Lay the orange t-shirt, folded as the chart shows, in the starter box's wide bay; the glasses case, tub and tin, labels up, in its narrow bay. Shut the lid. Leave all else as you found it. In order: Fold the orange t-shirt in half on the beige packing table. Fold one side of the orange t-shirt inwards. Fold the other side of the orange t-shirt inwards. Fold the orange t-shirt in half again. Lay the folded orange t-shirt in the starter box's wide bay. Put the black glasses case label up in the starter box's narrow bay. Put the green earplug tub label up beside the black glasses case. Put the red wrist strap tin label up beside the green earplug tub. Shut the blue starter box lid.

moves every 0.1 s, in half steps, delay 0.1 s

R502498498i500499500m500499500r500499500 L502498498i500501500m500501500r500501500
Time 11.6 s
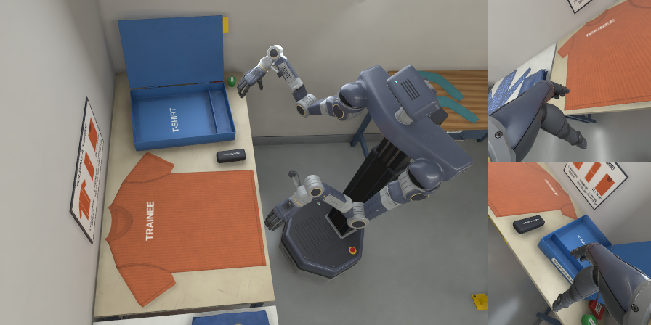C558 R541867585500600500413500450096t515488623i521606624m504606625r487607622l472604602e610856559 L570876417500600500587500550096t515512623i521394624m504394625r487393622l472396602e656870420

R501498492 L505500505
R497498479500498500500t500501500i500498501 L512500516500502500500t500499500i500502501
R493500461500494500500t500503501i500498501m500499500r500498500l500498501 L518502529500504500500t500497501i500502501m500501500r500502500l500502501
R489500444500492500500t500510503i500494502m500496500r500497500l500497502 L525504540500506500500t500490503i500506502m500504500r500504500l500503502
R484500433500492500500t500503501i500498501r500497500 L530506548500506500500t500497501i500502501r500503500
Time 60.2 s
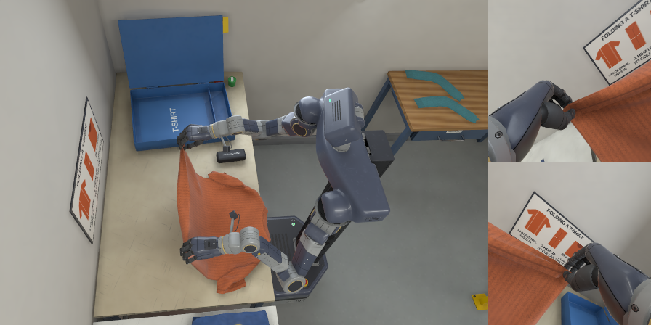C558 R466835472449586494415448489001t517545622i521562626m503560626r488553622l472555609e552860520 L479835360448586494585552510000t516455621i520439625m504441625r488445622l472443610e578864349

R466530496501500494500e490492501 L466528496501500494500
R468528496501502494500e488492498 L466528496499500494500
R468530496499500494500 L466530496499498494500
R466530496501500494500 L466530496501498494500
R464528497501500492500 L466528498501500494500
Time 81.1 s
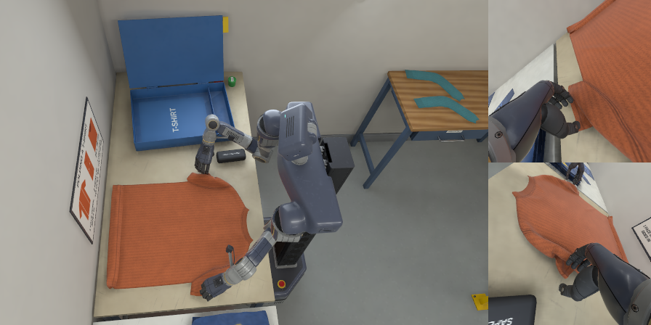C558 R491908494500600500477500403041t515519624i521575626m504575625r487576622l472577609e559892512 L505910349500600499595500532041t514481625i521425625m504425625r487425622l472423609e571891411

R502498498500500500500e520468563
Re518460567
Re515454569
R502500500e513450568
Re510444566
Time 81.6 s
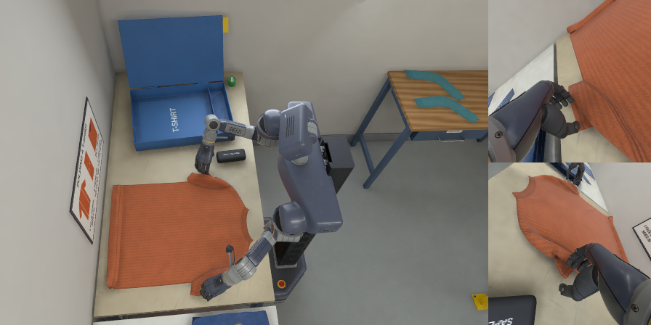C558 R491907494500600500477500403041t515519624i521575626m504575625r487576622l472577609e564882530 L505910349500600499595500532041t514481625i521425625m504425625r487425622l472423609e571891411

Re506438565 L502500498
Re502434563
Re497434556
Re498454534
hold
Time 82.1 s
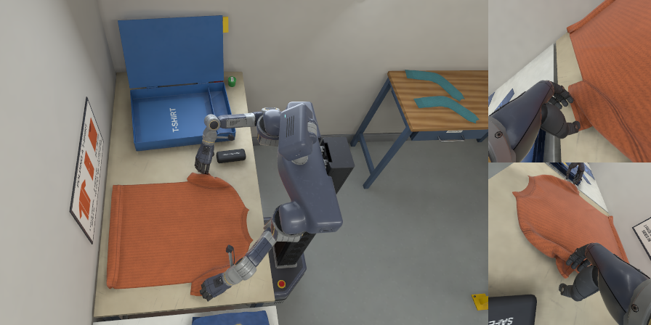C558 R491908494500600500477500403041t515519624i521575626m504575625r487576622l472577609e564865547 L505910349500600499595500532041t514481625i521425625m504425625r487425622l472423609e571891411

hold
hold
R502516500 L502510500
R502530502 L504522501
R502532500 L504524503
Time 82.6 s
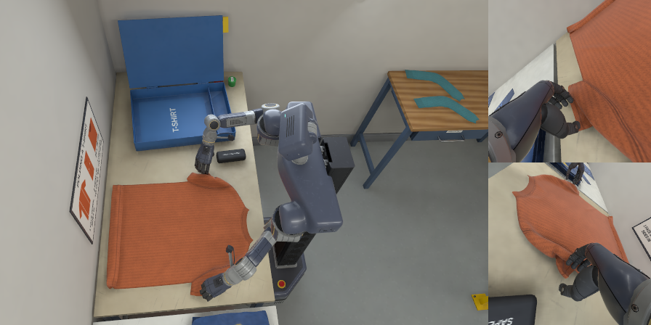C558 R491909494500600500477500403041t515519624i521575626m504575625r487576622l472577609e565864548 L505911349500600499595500532041t514481625i521425625m504425625r487425622l472423609e571890412

R501526494 L502520502
R501518490 L502514502
R501512490 L502508500
L502504498
hold
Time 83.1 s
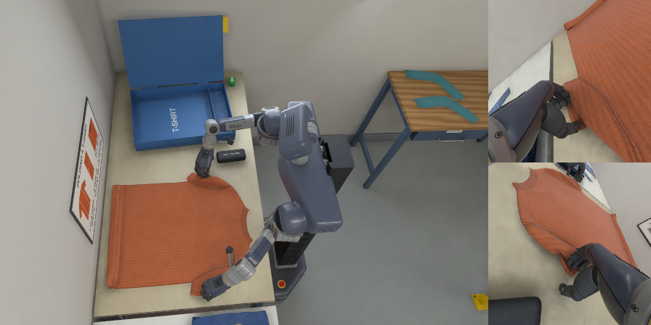C558 R491916493500600500477500403041t515519624i521575625m504574625r487576622l472577609e565866546 L505915350500600499595500532041t515481624i521425625m504425625r487425622l472423609e572889415

R502502498 Lt501500500
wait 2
Rm500502500
Rt500502500i501500500m500501500r500495500l500496500 Lt500499500r500504500l500503500
Rt501506499i500497500m500499500r500493500l500494500 Lt500494499i500503500m500502500r500506500l500506500
R501502496t500504500m500497500r500497500l500497500 Lt501488498i500506499m500504499
Rt500505499m500499500r500497500l500497500 Lt502479495i499511498m500506498
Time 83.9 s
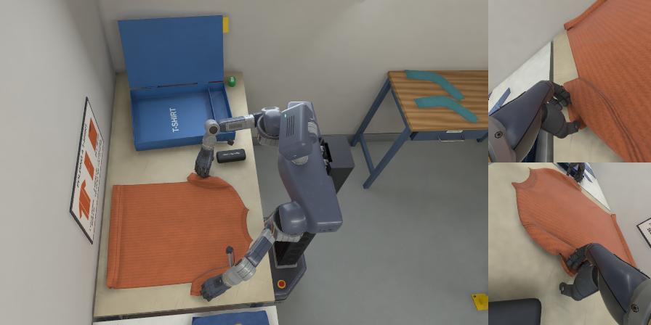C558 R491916493500600499477499403036t515522624i521573625m504574625r487570622l472573609e565867546 L505915350500600499595500532037t515478624i521426625m504426625r487429622l472427609e572889415

R501502496t501511498i500494499m500498500r500498500l500498500 Lt502474492i499514497m500508498r500503500l500502500
Rt500501500i500499500m500500501r500497500l500497500 Li500512498m500507499r500504500l500503500
R500502498t500506499i500495499m500498500r500497500 Lt501490497m500506500r500505500l500505500
R502502498t499498502i500498501m500497501r500499500 Lt500497500i500506499m500505500r500505500l500506500
R501502496t500501501i500497501m500496501r500498500l500498500 Lt500500501i500505499r500505500l500505500
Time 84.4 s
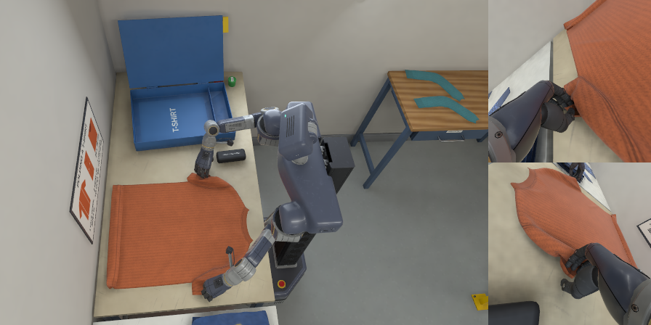C558 R490916492500600499477499403025t515529623i521568625m504570625r487567622l472570609e564867546 L505916350500600499595500532001t517454618i521439624m504436624r487435622l472433609e572888415

Ri500497501m500496501 Lt500501502r500504500l500504500
Rt500503500i500496500m500495500r500496500l500496500 Li500504499r500503500l500503500
R502504498t500503499i500498499m500499499r500495500l501495500 Lt500500501m500501500r500503500l500503500
R502504498t501511497i500494498m500498499r500495500l501495500 Lt500497499i499505499m500502500
R500502498t500501500i500499500r500496500l500496500 Lt501494498i499506499m500503500
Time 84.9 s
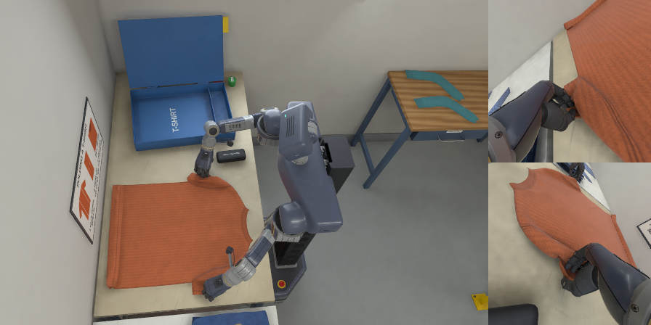C558 R490916491500600499477499403017t515531624i521563625m504564624r487562622l472564609e564867545 L505916350500600499595500532001t516456620i521440624m504439623r487441622l472439609e572888415

R501502496t500507498i500496499m500498500l500497500 Lt501490496i500509498m500504500r500501500l501501500
Rt499498502i500500501m500498501 Lt502485493i500511496m500505498r500502500l501502500
Rt500500501i500499501m500497501r500497500l500497500 L502502498t502484492i500513495m500506498l500503500
R501500496t500500501i500499501m500497501 Lt502483492i499514495r500502500
R501502496t500503501i500498501m500496501r500495500l500494500
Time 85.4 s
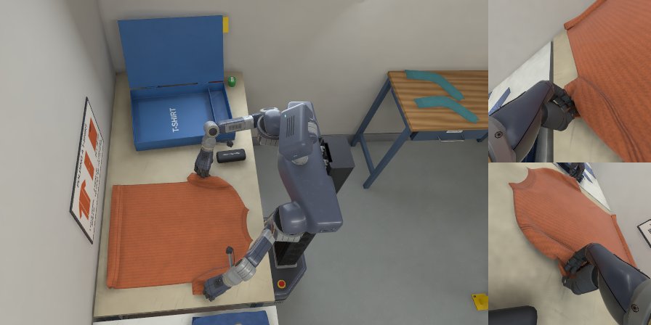C558 R490916490500600499477499403010t515535624i521559625m504561625r487558622l472560609e564867545 L505916349500600499595500532000t516454620i521441624m504443623r487443622l472442609e572888415

Rt500504500i500497500m500496500r500495500l500494500 Lt502483492m501505499r500502500l500501500
R502502498t500504500i500497500m500496500r500495500l500494500 Lt502482491i499515494l500501500
Rt500505500i500496500m500495500r500494500l500494500 Li499516494r500502500l500502500
Rt500505500r500494500 Lm500506498
Rt500506499i500496500m500496500
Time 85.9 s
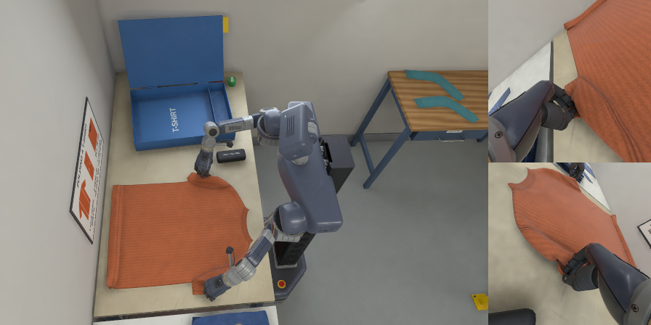C558 R490916490500600499477499403000t515539625i521554625m504554625r487550622l472551610e563867545 L505916350500600499595500532000t516454620i521441625m505444624r487446622l472444609e572888415

Rt500507499i500495500m500495500 Lt502481491i499516494r500501500
Rt500503499i500494499m500495500
Ri500499500m500494500 Li499517494l500501500
Rt501516495i500492497m500497498 Lt502480490m500506497r500501500
Rt502528489i499487495m501495497
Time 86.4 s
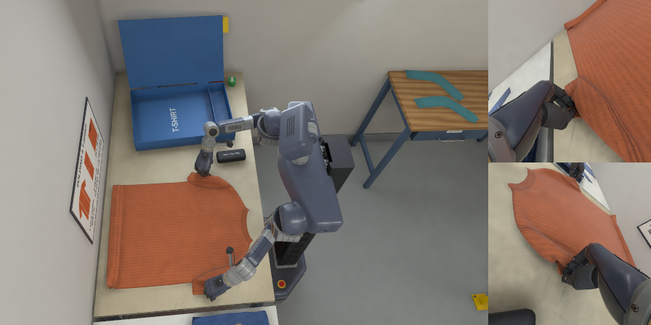C558 R490915490500600499477499403000t515538626i521552626m504549626r487547622l472549610e563867545 L505915349500600499595500532000t516454621i522441625m504445624r487447622l472445609e572888415

Rt504537483i498481492m501493495 Li498517493m501507497r500501500l501501500
Ri498484492
Ri498483492
Lt503480490
hold
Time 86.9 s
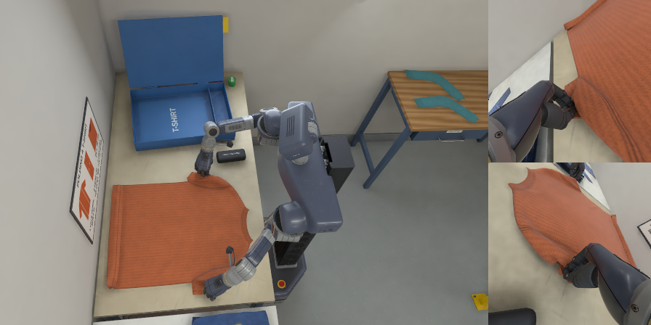C558 R490915490500600500477499403000t515544624i520551626m504550625r487547622l472549610e563867545 L505915350500600499595501532000t516454621i521441625m504445624r487448622l473446609e572888415

hold
R501504504 L503500496502504500500i499518493
R501502508 L503496492502508500500
R502502514 L504492486500514500500r500501500
R504504519 L506488483498520500500
R503502523 L509486481500522500500
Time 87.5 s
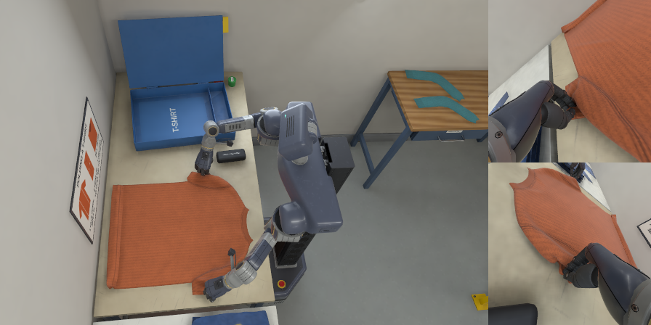C558 R490915492500600499477499403000t515545624i520552626m504550625r487547622l472549610e564867546 L505914348500600500597500524000t516454621i522442626m505445625r487448622l473446609e571890411

R505502525 L509484479500522500500l500501500
R505504525 L507482479500524500500
R505502527e507490507 L507482479500526500500t502479490
R505502527 L509482479502526500500
R505502527 L509482479502524500500
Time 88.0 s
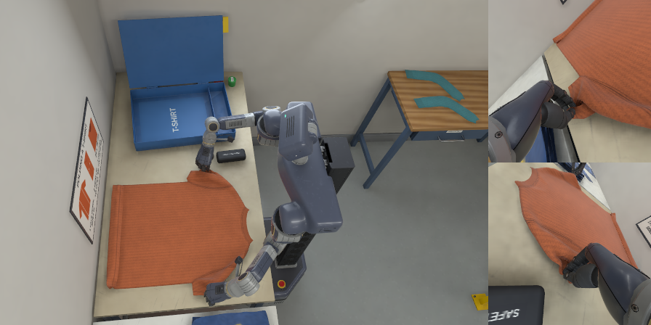C558 R491915498500600500477500403000t515545624i520552626m504550625r487547622l472549610e566865546 L507910342500600500600500501000t516453621i522441626m505445625r487449622l473447609e570895397

R505502525 L509482479500524500500t502479489i498519492m500508496
R505504525 L509484481500524500500r500501500
R505502523 L506490483500522500500
R503502523 L506496483500520500500t503479489
R504504519 L506498485500518500500
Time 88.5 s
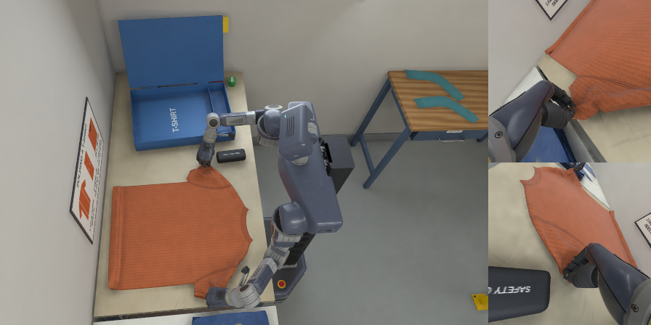C558 R491915504500600500477499403000t515545624i520552626m504550625r487547622l472549610e568864547 L509906337500600500598500480000t516453621i521441626m504445625r487450622l473447609e570896381

R504502517 L506498489500514500500
R502502514 L505500493500510500500
R503504510 L503500494500508500500
hold
R501502504 L502500498
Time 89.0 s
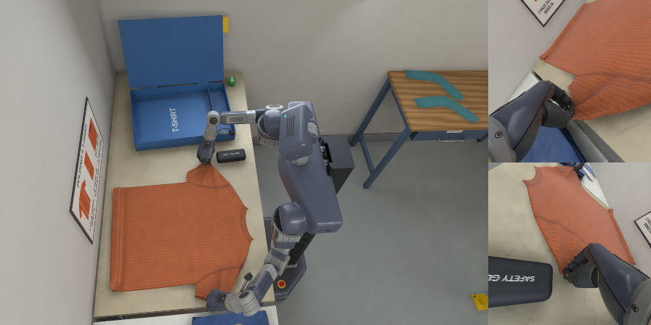C558 R492915507500600499477499403000t515545624i520552626m504550625r487547622l472549610e569864547 L510906335500600500595500469000t516453621i521441626m504445625r487450622l473447609e570896375

hold
hold
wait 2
R502492500500504500500
R500482498500510500500t504530485
R499472496500518500500t503522490i500487495m500495497r500503500l500502500
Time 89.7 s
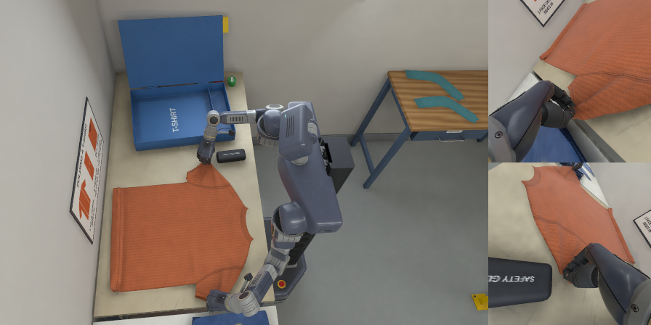C558 R491914507500600499475499403000t515545624i520552626m504550625r487547622l472549610e569864547 L510906335500600500595500469000t516453621i521441626m504445625r487450622l473447609e570896375

R497468492500524500500t501507497i501498499m500500499r500505500l500505500e514488504
R497472490502528500500t500490500i501508499m500509500r499516502l499512501e514466518
R498478488502532500500t501494500i500503499m501504500r500506500l500505500e512438534
R496484485500532500500t501486501i500506499m500511501r501510500l500509500e509428538
R496488487498532500500t500494500i500503500m500504500r501502499l501504499e506436529
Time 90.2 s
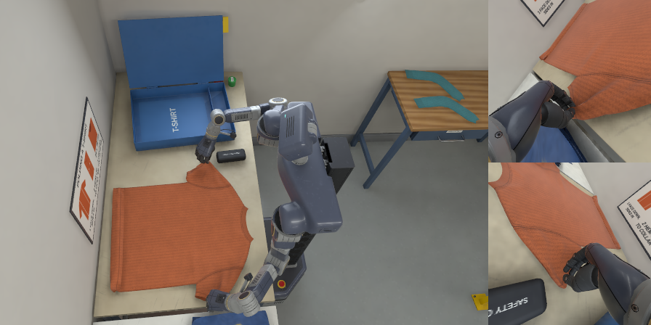C558 R490908504500600501452501412003t515539624i521556625m504556625r487558623l472558610e573856551 L510906335500600500595500469000t516453621i521441626m504445625r487450622l473447609e570896375

R498494488500532500500t500489500i500510500m500509500r500508499l501510499e505448521
R499498490500532502500t500497500i500504500m500502500r500503499l501504500e504458513
R499502490500532502500t500492500i500509500m500508500r500509500l500509500e505468509
R499504490500532500500t500497500i500504500m500503500r500504500l500504500e501480506
R501506492500530500500t500492500i500509500m500508500r500508500l500508500e499486504
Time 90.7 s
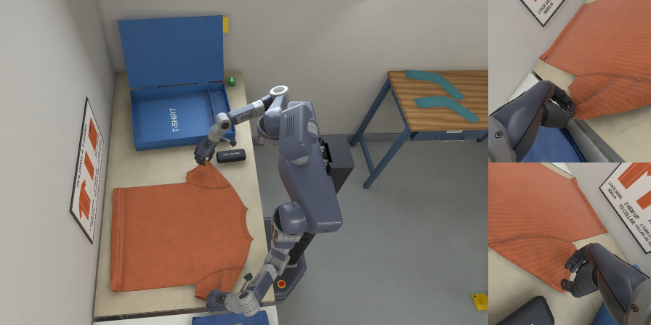C558 R489907501500600500428500431024t515527624i521566625m504567625r488567622l473569609e573842557 L510906335500600500595500469000t516453621i521441626m504445625r487450622l473447609e570896375

R501510494500528500500t500497500i500503500m500503500r500502500l500503500e501490504
R503512494500522500500t500492500i500507500m500508500r500507500l500507500e502500500
R503514494500516502500t500496500i500503500m500503500r500503500l500503500e500504498
R503516496t500494500i500506500m500506500r500506500l500506500e496498501
R502516498e492496503
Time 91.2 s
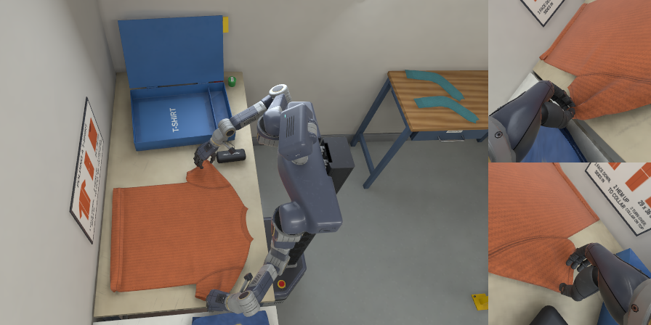C558 R489910500500600500415500447040t515519624i521574625m504575625r487575622l472577609e573841557 L510906335500600500595500469000t516453621i521441626m504445625r487450622l473447609e570896375

R502518500e490496503
R502518500e489494505
R502514500e489492505
R502510500e487490504
R502506500e487488504
